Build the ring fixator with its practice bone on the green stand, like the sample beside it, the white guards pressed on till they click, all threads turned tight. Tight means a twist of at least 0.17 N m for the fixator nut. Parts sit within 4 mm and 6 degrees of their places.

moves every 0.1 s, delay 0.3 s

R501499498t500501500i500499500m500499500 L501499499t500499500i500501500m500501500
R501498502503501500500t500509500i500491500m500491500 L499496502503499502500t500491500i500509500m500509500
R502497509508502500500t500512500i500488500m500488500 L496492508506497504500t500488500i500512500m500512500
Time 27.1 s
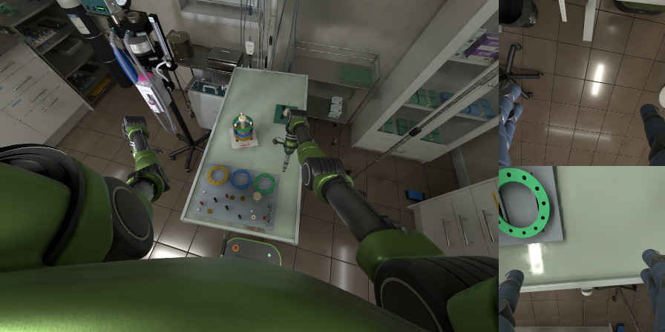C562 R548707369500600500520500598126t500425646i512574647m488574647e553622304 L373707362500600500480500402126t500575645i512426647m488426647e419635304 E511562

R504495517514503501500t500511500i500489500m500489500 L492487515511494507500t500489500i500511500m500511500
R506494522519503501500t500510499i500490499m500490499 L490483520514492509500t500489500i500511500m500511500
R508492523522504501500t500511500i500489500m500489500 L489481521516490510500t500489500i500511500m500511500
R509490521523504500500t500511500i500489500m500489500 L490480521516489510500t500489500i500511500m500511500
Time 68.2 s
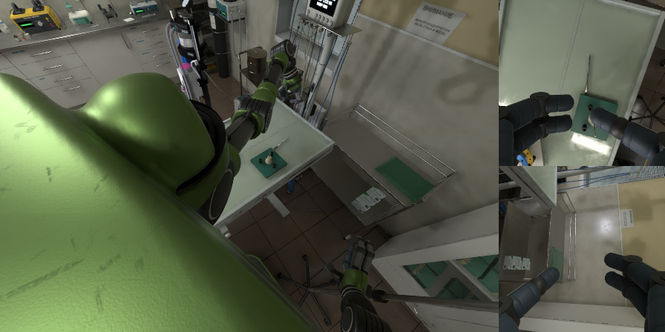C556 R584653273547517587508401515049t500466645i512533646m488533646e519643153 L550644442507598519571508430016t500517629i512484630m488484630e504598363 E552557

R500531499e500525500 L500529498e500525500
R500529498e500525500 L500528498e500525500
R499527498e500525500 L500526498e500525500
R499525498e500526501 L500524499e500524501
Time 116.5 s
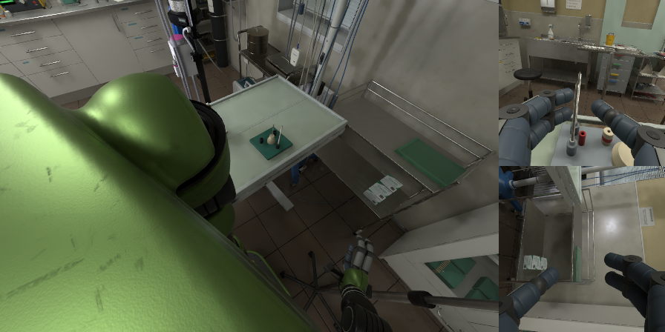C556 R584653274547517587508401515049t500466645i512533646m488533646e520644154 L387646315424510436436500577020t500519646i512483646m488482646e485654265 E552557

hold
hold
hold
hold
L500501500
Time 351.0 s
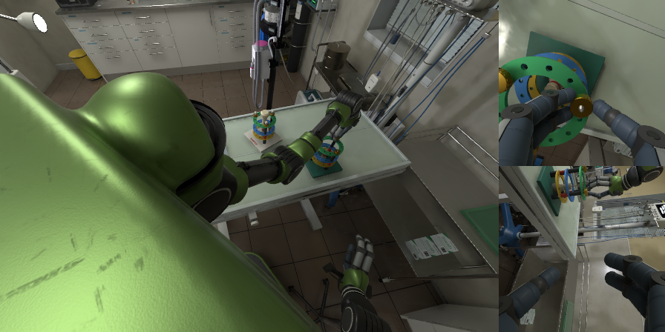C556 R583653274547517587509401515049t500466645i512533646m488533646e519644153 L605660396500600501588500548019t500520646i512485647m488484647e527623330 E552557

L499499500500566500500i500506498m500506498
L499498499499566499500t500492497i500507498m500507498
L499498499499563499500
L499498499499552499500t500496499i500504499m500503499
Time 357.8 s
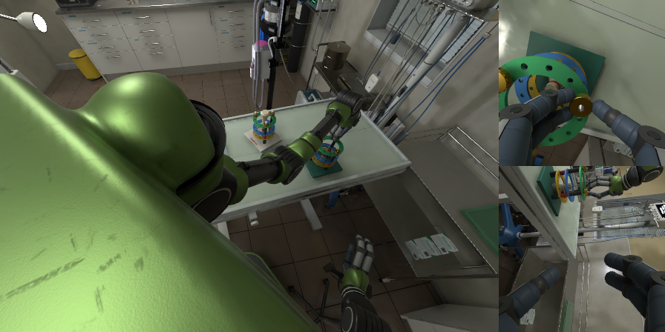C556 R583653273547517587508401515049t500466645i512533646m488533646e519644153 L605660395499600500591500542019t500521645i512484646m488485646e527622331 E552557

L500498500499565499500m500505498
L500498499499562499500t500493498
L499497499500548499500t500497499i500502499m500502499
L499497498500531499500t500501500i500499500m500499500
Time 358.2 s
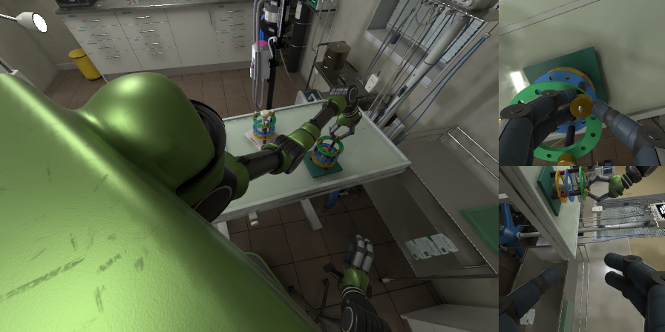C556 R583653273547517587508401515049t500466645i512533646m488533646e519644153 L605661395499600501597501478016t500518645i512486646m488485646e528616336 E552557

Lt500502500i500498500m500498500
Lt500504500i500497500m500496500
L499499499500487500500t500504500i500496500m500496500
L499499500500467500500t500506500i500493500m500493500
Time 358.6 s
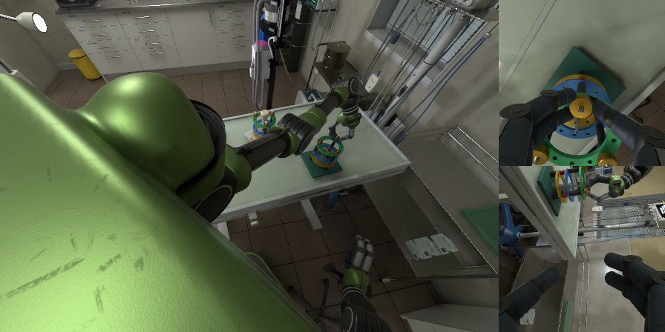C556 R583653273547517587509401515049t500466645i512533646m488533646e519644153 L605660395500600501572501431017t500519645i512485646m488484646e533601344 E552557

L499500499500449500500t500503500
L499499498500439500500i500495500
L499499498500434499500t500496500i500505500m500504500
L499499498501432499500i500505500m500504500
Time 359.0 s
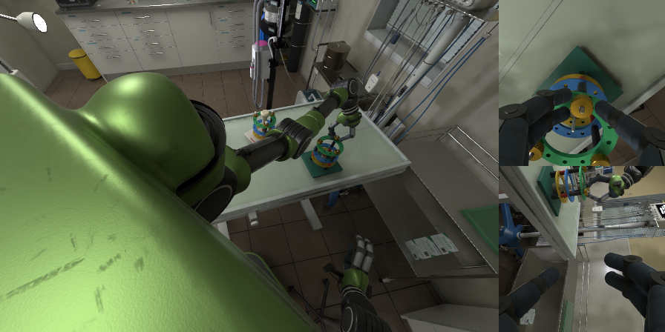C556 R583653273547517587509401515049t500466645i512533646m488533646e519644153 L605660396499600501589501455029t500525645i512479646m488478646e530609341 E552557

L500499498501441499500
L501499499501460499500t500496500i500505500m500504500
L501499499500479499500t500496500i500505500m500504500
L500499499500492500500m500504500
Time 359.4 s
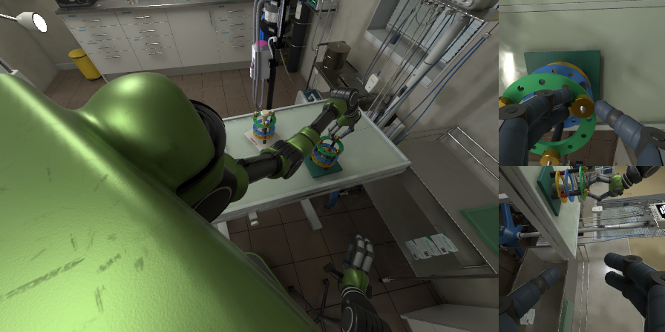C556 R583653273547517587508401515049t500466645i512533646m488533646e519644153 L605660395499600500595501532023t500521645i512482646m488480646e527622332 E552557

L499499499500508500500t500501500i500499500m500504500
L498500499500532501500i500499499m500504500
L498500499500553501500m500504500
L499499500500564500500t500497499i500504499m500500499
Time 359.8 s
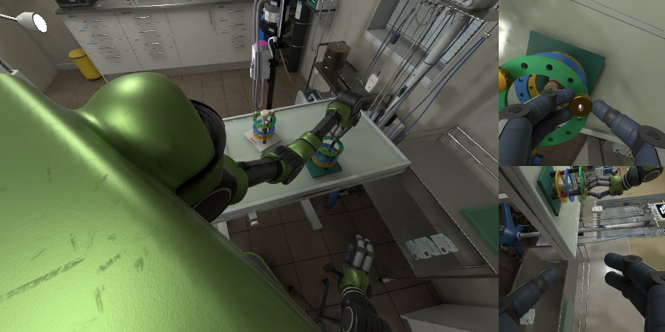C556 R583653273547517587509401515049t500466645i512533646m488533646e519644153 L605660395500600500588500548019t500519645i512484647m488484646e527623330 E552557

L500499500499566499500t500493498i500506499m500502499
L500498500499564499500t500490497i500508498m500504498
L500498499499558499500t500494499i500505499m500503499
L499497499499541499500t500499500i500501500m500501500
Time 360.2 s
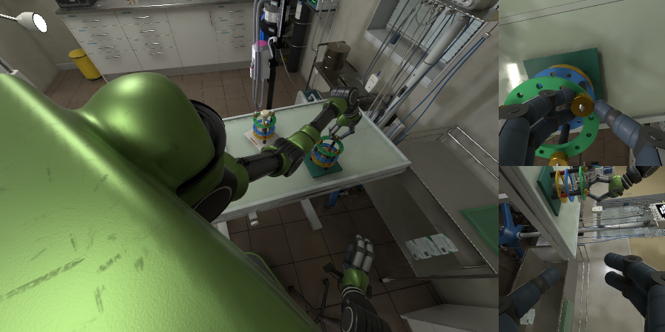C556 R583653273547517587508401515049t500466645i512533646m488533646e519644153 L605660395499600501598502480017t500519645i512484646m488486646e528615337 E552557

L499497499499524499500t500503500i500498500m500499500
Lt500504500i500497500m500498500
L499498498t500505500i500496500m500496500
Lt500505500i500494500m500495500
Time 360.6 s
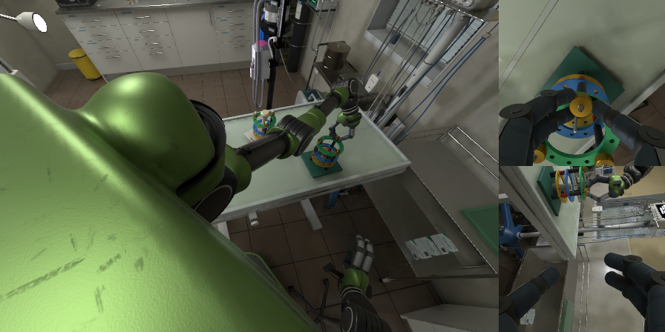C556 R583653273547517587508401515049t500466645i512533646m488533646e519644153 L605660395500600500573500431018t500519645i512484647m488486646e533600344 E552557

Lt500503500m500492500
Li500496500
hold
hold
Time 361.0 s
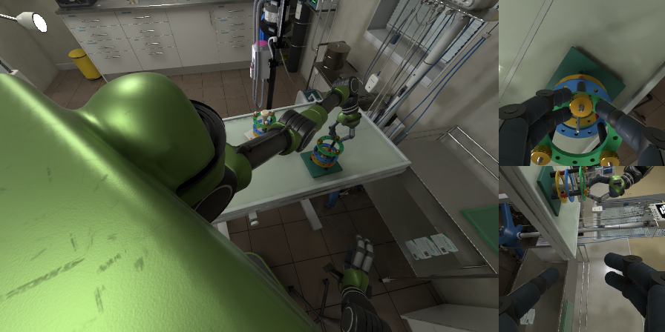C556 R583653273547517587508401515049t500466645i512533646m488533646e519644153 L606660395500600500571500429028t500525645i512479647m488480646e533599345 E552557

L499499499501488501500i500499500
L499499499501469500500
L498500499500450500500
L498499499500439499500
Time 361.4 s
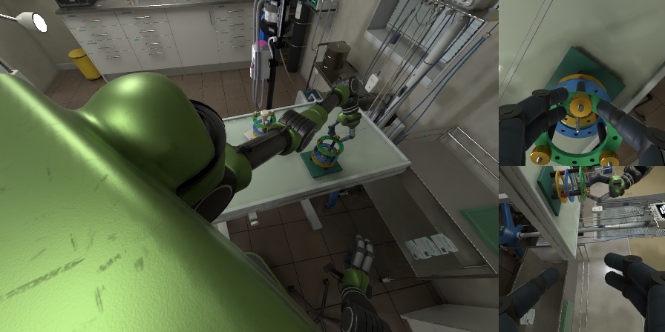C556 R583653273547517587508401515049t500466645i512533646m488533646e519644153 L605660395500600500573500432032t500525645i512477647m488476646e533600344 E552557

L499499499500435499500t500496500i500505500m500504500
L500499498501433499500
L501499498501440499500t500496500i500505500m500504500
L501499498501458499500t500496500i500505500m500504500
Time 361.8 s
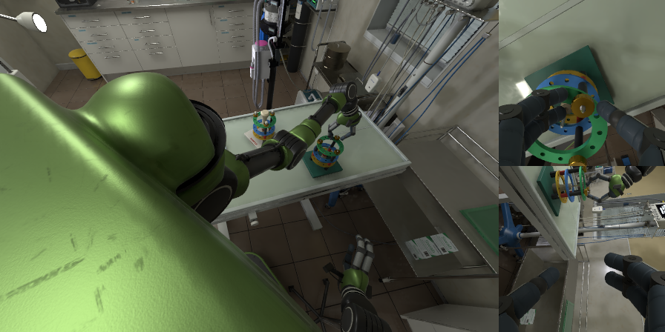C556 R583653273547517587508401515049t500466645i512533646m488533646e519644153 L605660396499600500600501491031t500524645i512477647m488476646e528617336 E552557

L500499499500477500500t500496500i500505500m500504500
L499499499500491500500t500496500i500505500m500504500
L499499499500506500500t500501500i500501500m500504500
L499499499500530500500t500501500m500504500
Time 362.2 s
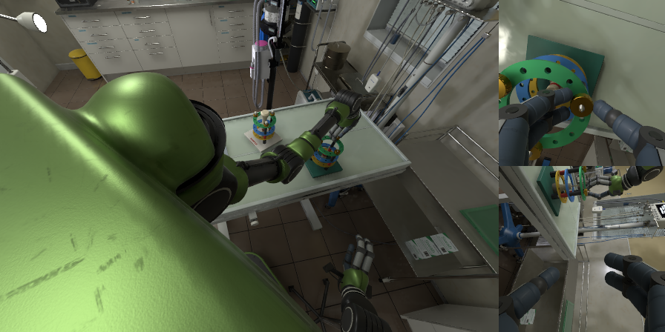C556 R583653274547517587509401515049t500466645i512533646m488533646e519644153 L605660395500600501590500544022t500520645i512482647m488481646e527623331 E552557

L498499499500551501500m500504500
L499499500500563500500m500504500
L499499499499566500500i500501499m500499500
L500499500499565499500t500496499i500504499m500501500
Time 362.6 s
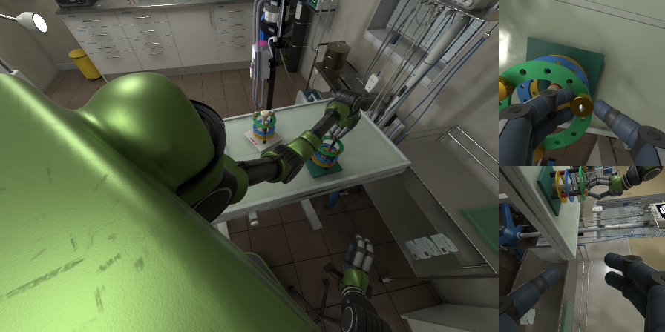C556 R583653274547517587508401515049t500466645i512533646m488533646e519644153 L605660395499600500595501530019t500520645i512483647m488485646e527622331 E552557

L500498500499560499500
L500498499499543499500t500499500i500501500
L499497498499525499500t500502501i500497501m500500499
Lt500504500i500496500m500498499
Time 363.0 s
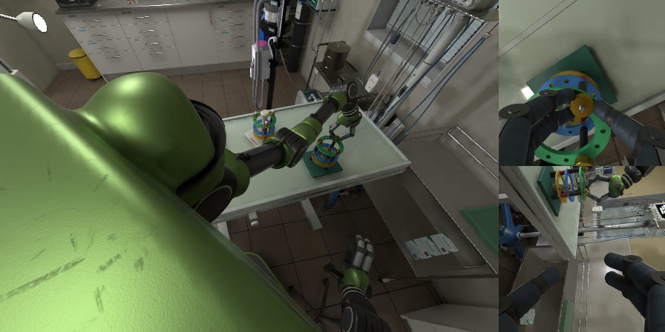C556 R583653273547517587508401515049t500466645i512533646m488533646e519644153 L605661395499600501584501446017t500519645i512485647m488486647e531607342 E552557

L498498499500499500500t500505500i500495500m500497500
L499499499501479500500t500506500i500494500m500495500
L499500499501459500500t500503500i500494500m500491501
L499500498500444500500m500493500
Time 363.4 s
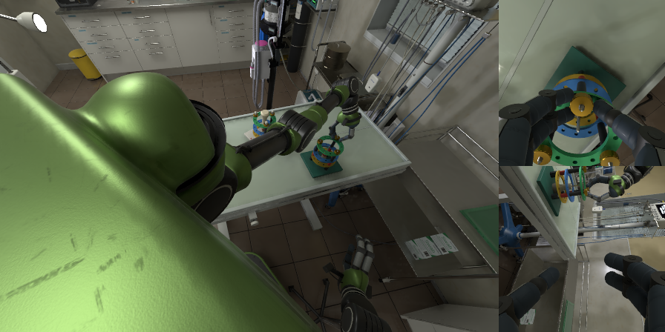C556 R583653273547517587508401515049t500466645i512533646m488533646e519644153 L605660395500600500571500430022t500522646i512481647m488484646e533599345 E552557

L499499498500436500500t500497500i500504500m500502501
L499499498500433499500t500494500i500506500m500505500
L500499498501433499500
L501499499501448499500t500494500i500506500m500506500
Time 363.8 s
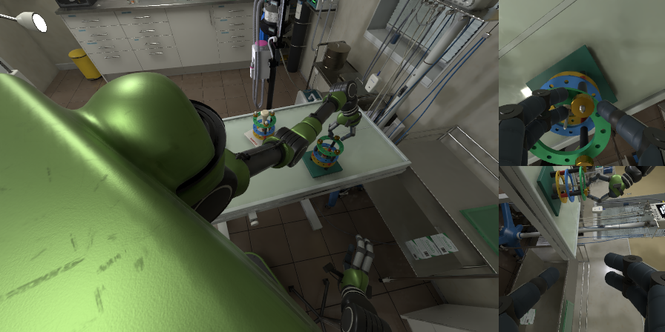C556 R583653273547517587509401515049t500466645i512533646m488533646e519644153 L605660395499600500596501471032t500525646i512476647m488477647e529611340 E552557

L501498499501468499500t500494500i500506500m500506500
L500499499t500497500i500506500
Lt500498499i500502499m500502499
L499500499500517501500t500494498i500504498m500503498
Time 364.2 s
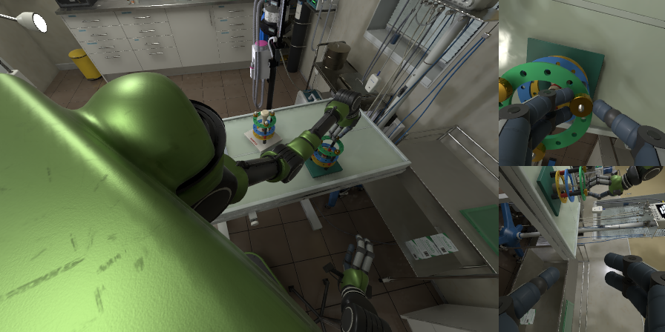C556 R583653274547517587509401515049t500466645i512533646m488533646e519644153 L605660395500600500589500545018t500519646i512483647m488484647e527623331 E552557

L499500499500541501500t500491496i500506497m500505497
L499499500500559500500t500490496i500508497m500506498
L499499500499566499500
L499498500499566499500m500506498
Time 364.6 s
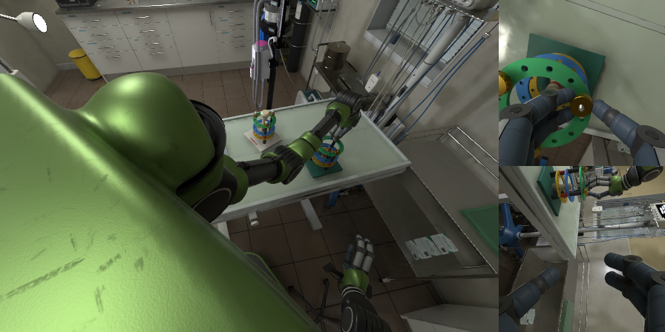C556 R583653274547517587508401515049t500466645i512533646m488533646e519644153 L605660395499600500592501538017t500518646i512484647m488486647e527623330 E552557

L499498499499565500500
L499498499499552499500t500496499i500504499m500503499
L499498498499534499500t500501500i500499500m500499500
L499498498499517499500t500502500i500498500m500498500
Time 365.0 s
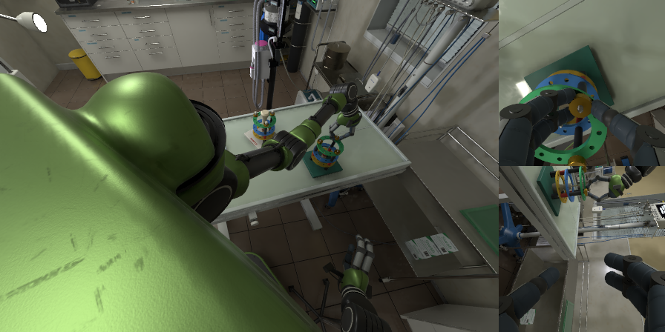C556 R583653273547517587508401515049t500466645i512533646m488533646e519644153 L605660395499600501593501463015t500517645i512484647m488486646e529614338 E552557

Lt500503500i500497500m500497500
L499498499500489500500t500504500i500496500m500496500
L498499499500468500500t500506500i500493500m500492500
L498500498500450500500t500504500
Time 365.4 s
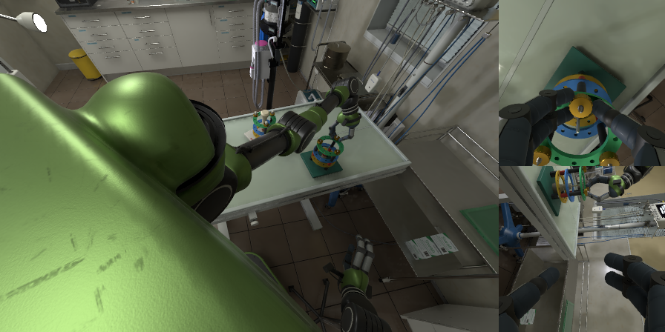C556 R583653273547517587508401515049t500466645i512533646m488533646e519644153 L605660395500600500570500429019t500519645i512483647m488484647e533599345 E552557

L499499498500439500500
L500499498501435500500t500495500i500506500m500505500
L500499499501433500500t500495500i500506500m500505500
L501499498501440499500m500505500
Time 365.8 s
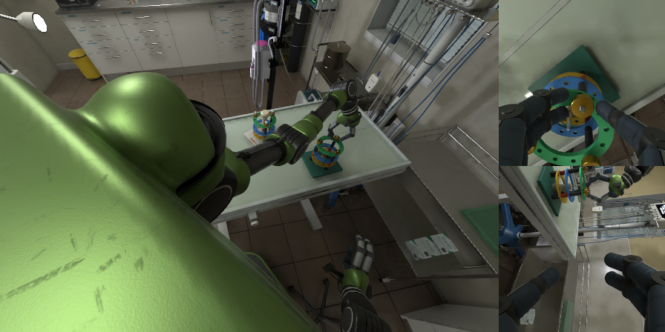C556 R583653273547517587508401515049t500466645i512533646m488533646e519644153 L605660395499600500596501471031t500524645i512476647m488477647e529613338 E552557

L501499499501458499500t500495500i500506500m500505500
L500499499501477499500t500501500i500506500m500505500
Lt500501500i500506500m500505500
L499499499500506500500t500498499i500502499m500501499
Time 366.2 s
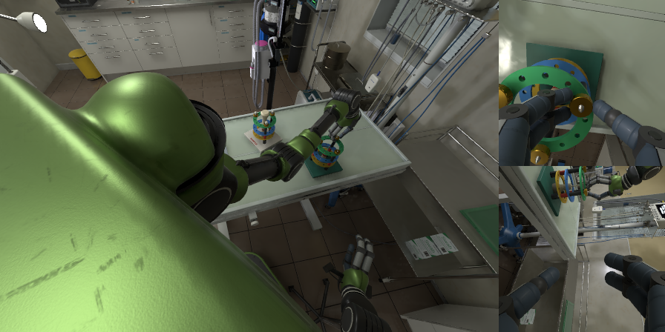C556 R583653274547517587509401515049t500466645i512533646m488533646e519644153 L605660395499600500591500541020t500519645i512482647m488482647e527622331 E552557

L499499499500529500500t500493498i500502498m500502499
L499499499499551500500t500489497i500504498m500503498
L499499500499563500500i500506497m500505498
L499499499499567500500t500491497i500507498m500506498
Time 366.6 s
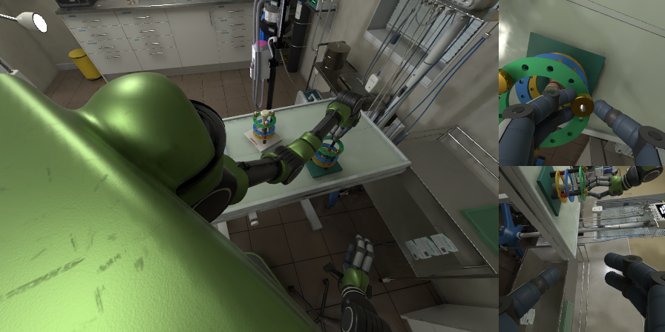C556 R583653274547517587508401515049t500466645i512533646m488533646e519644153 L605660395499600501592500538018t500520645i512485647m488484646e527622331 E552557

L499499499500566499500
L499498499499560499500t500494498i500505498m500504498
L499498499499543499500t500499500i500501500m500501500
L499498498499525500500t500501500i500499500m500499500
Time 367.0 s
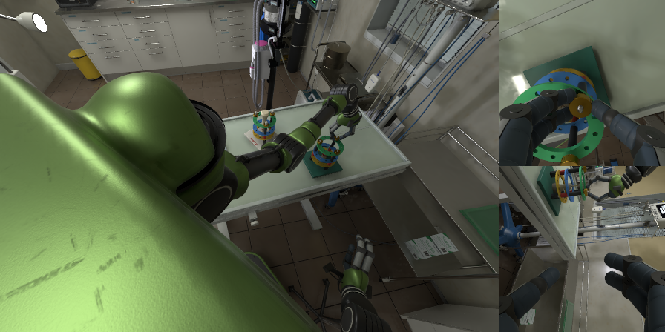C556 R583653273547517587508401515049t500466645i512533646m488533646e519644153 L605660395499600501593502463016t500517645i512485647m488484646e529612339 E552557

Lt500502500i500498500m500498500
L498498498500499500500t500503500i500496500m500496500
L498499499500479500500t500504500i500495500m500495500
L498500499500459500500t500506500i500493500m500494500
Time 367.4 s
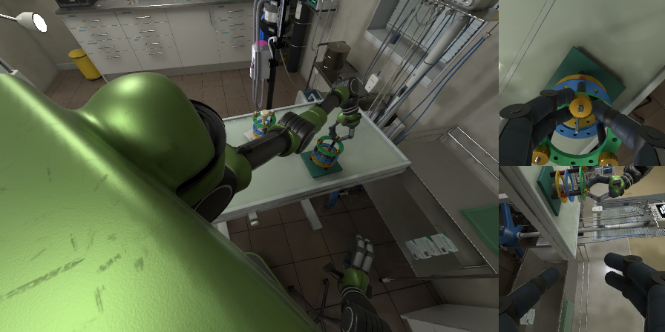C556 R583653273547517587508401515049t500466645i512533646m488533646e519644153 L605660395500600501572501430019t500519645i512484647m488483647e533600344 E552557

L499500499500444500500t500504500
L500499498500436499500t500498500i500504500m500503500
L500498498501433499500t500495500
L500499498501434499500
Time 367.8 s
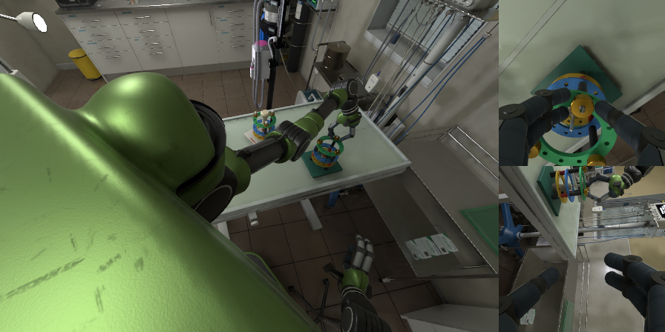C556 R583653273547517587508401515049t500466645i512533646m488533646e519644153 L605660395499600500592501462030t500525645i512477647m488477647e529611340 E552557

L501498499501449499500t500495500i500506500m500505500
L500499499501468499500t500495500i500506500m500505500
L500499499500485500500t500495500i500506500m500505500
L499500499500495500500t500501500i500501499m500505500
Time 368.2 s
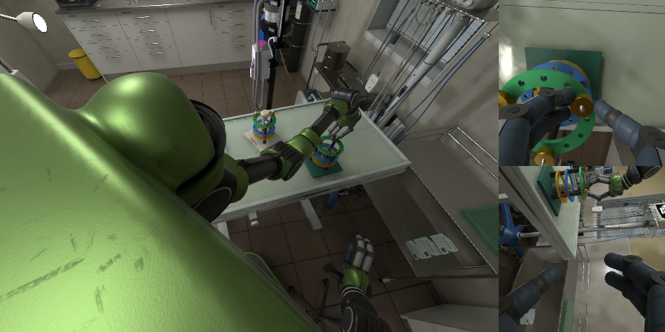C556 R583653273547517587508401515049t500466645i512533646m488533646e519644153 L605660396499600500593500537021t500520645i512483647m488482647e527622331 E552557

Lt500498499i500503498m500501499
Lt500494498i500506498m500503499
Lt500490497i500507498m500504498
Lt500492498i500506499m500503499
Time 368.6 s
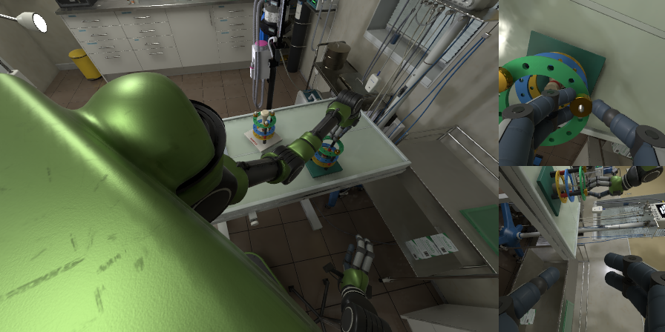C556 R583653273547517587508401515049t500466645i512533646m488533646e519644153 L605660395500600500587500549017t500519646i512485647m488485647e527623330 E552557

Li500506498m500504499
Lt500494498
L499499499500514500500
L499499499500536500500
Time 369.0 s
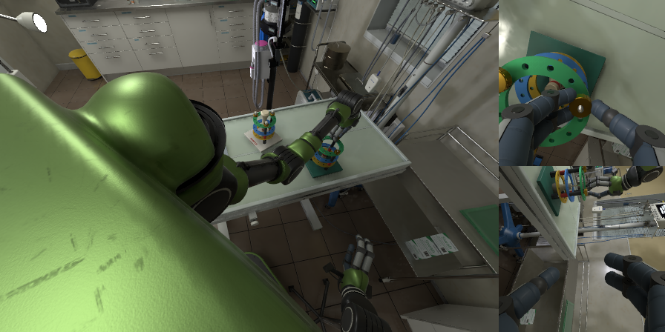C556 R583653273547517587509401515049t500466645i512533646m488533646e519644153 L605660395500600500588500548015t500517645i512485647m488485647e527623330 E552557

L499499499500556500500
L499499500500565500500
L499499500499566500500t500493498i500507498m500505498
L499499500499563500500t500492497
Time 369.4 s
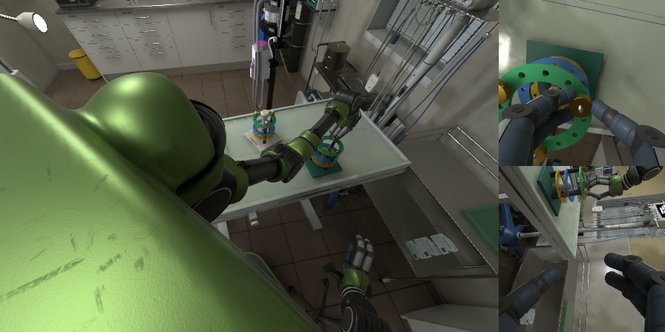C556 R583653274547517587509401515049t500466645i512533646m488533646e519644153 L605660395499600501597501525015t500517645i512486647m488485647e527622331 E552557

L499499499499555499500t500495498i500505498m500503498
L499498498499538499500t500499500i500501500m500501500
L499498498500521499500t500502500i500499500m500499500
Lt500503500i500497500m500497500
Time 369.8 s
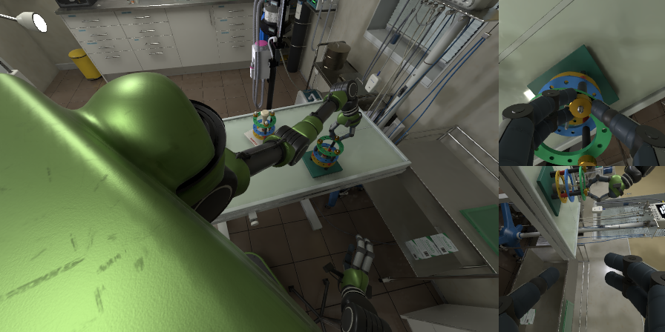C556 R583653273547517587508401515049t500466645i512533646m488533646e519644153 L605660395499600501582501443015t500517645i512486647m488485646e531605342 E552557

L499499499500495500500t500504500i500496500m500496500
L499499500500474500500t500506500i500491500m500493500
L499499499500455500500m500493500
L499500498500442500500i500494499
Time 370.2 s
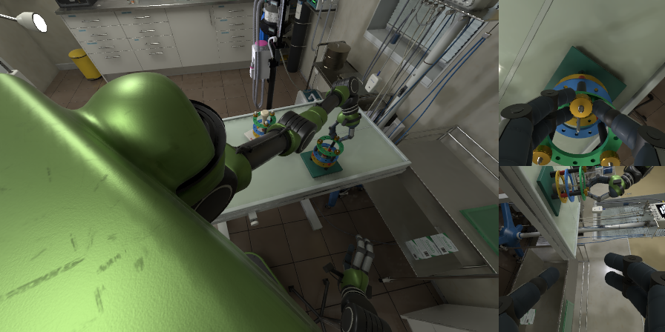C556 R583653273547517587508401515049t500466645i512533646m488533646e519644153 L605660395500600501572501430020t500520645i512483647m488483646e533600344 E552557

L499499498501436499500t500495500i500507499m500505500
L500499499501433499500t500495500i500506499m500505500
L500499499501435499500t500495500
L501498499500452499500t500495500i500505500m500505500
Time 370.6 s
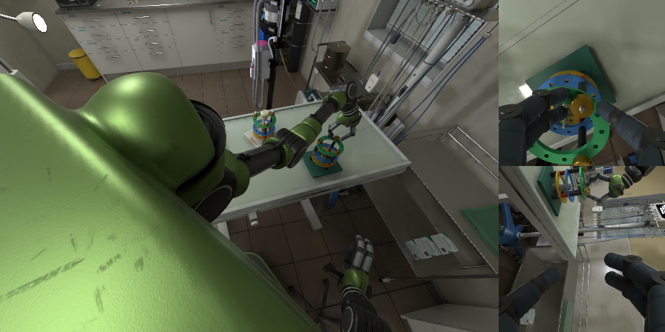C556 R583653273547517587508401515049t500466645i512533646m488533646e519644153 L605660395499600500599501485030t500524646i512477647m488477646e528616337 E552557

L500499499500472499500t500499500m500505500
L500499499500488500500i500504500m500505500
L499500499501500500500t500497499i500501500m500501500
L499499499500522500500t500493498i500502499m500502499
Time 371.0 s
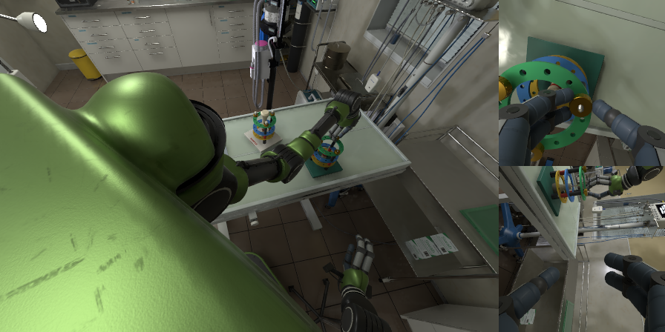C556 R583653274547517587509401515049t500466645i512533646m488533646e519644153 L605660396500600500589500545019t500519646i512484647m488483647e527623331 E552557

L499500499500545501500t500489496i500504498m500504498
L499499499500561500500i500506498m500506498
L499499499500567500500
L499499499499566499500i500507498m500507498
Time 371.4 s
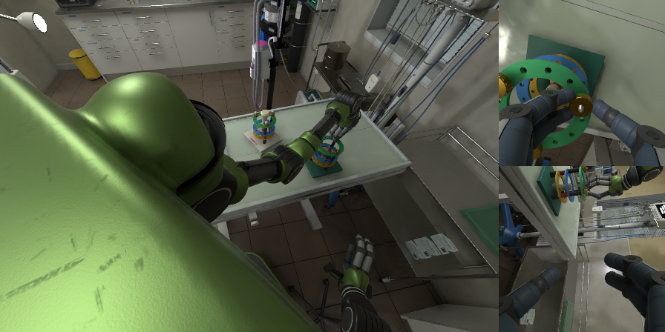C556 R583653274547517587508401515049t500466645i512533646m488533646e519644153 L605660395499600500596501527017t500518645i512484647m488484647e527621332 E552557

L499499499499562499500t500492498i500506498m500506498
L499498499499548499500t500497499i500503499m500503499
L499498499499531499500t500501500i500499500m500499500
L499498498499515500500t500502500i500498500m500498500
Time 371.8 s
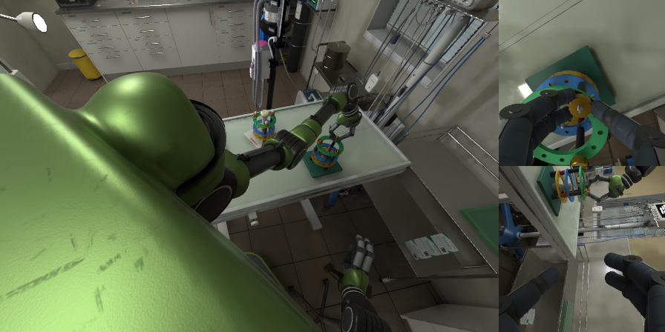C556 R583653273547517587508401515049t500466645i512533646m488533646e519644153 L605661395499600501587501451016t500517645i512485646m488484647e531609341 E552557

L499498498500505500500t500503500i500497500m500497500
L499499499500487500500t500503500i500496500m500496500
L499500499500466500500t500505500i500493500m500494500
L498500499500448500500
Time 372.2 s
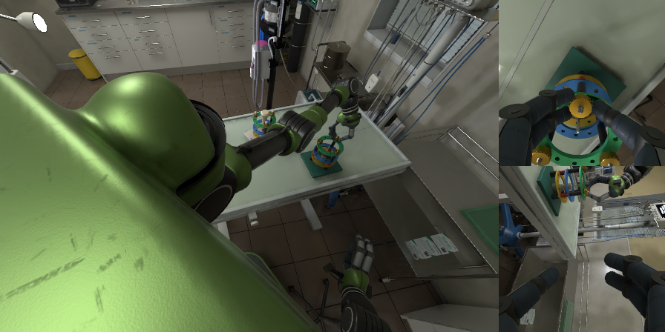C556 R583653273547517587508401515049t500466645i512533646m488533646e519644153 L605660395500600500571500429020t500520645i512483647m488482647e533599345 E552557

L499499498500439500500
L499498498501434499500t500495500i500505500m500506500
L500498498501433499500t500495500i500505500m500505500
L501499498501441499500i500505500m500506500
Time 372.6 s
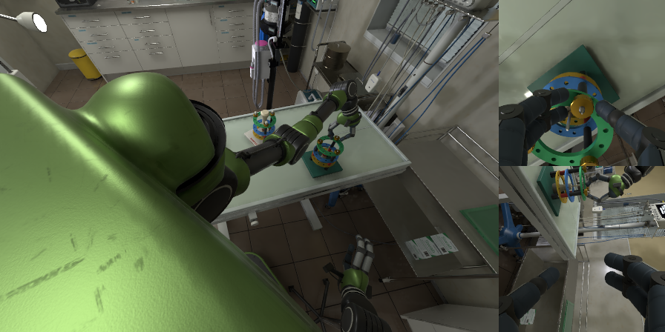C556 R583653273547517587508401515049t500466645i512533646m488533646e519644153 L605660395499600500593501464030t500524645i512477647m488477647e530609341 E552557

L501499499501460499500t500495500i500505500m500506500
L500499499500479499500t500495500i500505500m500506500
Lt500495500i500505500m500506500
L499499499500508500500t500499500i500501500m500501500
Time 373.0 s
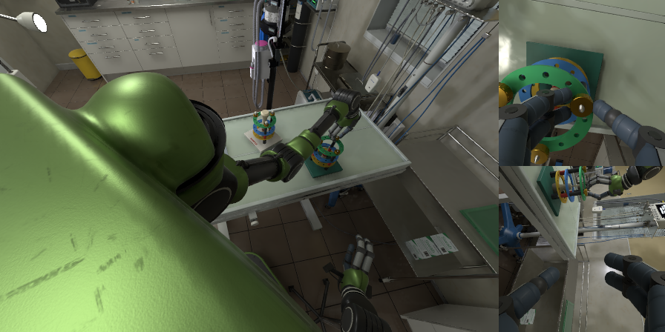C556 R583653273547517587508401515049t500466645i512533646m488533646e519644153 L605660395500600500592500538021t500520645i512481647m488482647e527622332 E552557

L499500499500532501500t500496498i500503498m500503498
L499500499500553501500t500493497i500506498m500505498
L499499500500564500500t500491496i500507497m500506497
L499499500499566499500
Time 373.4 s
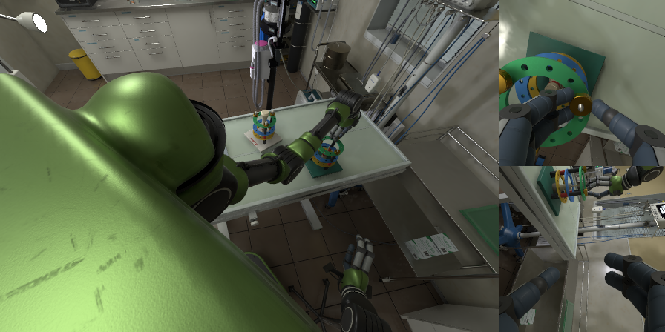C556 R583653274547517587508401515049t500466645i512533646m488533646e519644153 L605660395499600500593500537017t500518646i512483647m488486647e527622331 E552557

L499498500499564499500i500507498m500506498
L499498499499558499500t500494498i500505499m500504499
L499498499499542499500t500498500i500501500m500501500
L499498498499524499500t500501500i500499500m500499500
